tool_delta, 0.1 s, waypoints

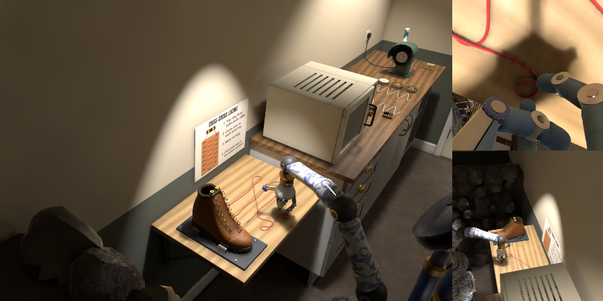R 313 1198 1373, 1 100 0, 57 -1 82, 28, tips 0 28 101, 16 10 147, -17 10 147. Base. Camera 2038, 3 54 84, 100 -5 0

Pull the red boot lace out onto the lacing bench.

R500504490500500480499t500501502i501500500m501500500 B500500500
